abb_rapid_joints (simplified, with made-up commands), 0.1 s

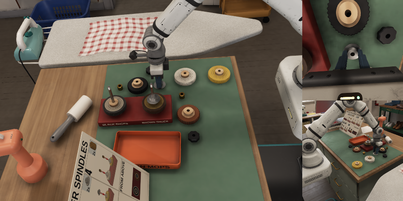R joints 9 45 96 0 39 -9, 626 -93 36, 0 0 -100, 0 -100 0, 27. Torso joints 600. Base. Camera 542 739 903, 10 -64 -76, -99 -3 -10
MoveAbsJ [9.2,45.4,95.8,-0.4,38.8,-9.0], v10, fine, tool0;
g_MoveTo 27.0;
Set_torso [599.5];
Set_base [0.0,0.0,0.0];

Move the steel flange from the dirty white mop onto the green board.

MoveAbsJ [9.2,46.4,95.6,-0.4,37.9,-9.0], v80, fine, tool0;
g_MoveTo 0.0;
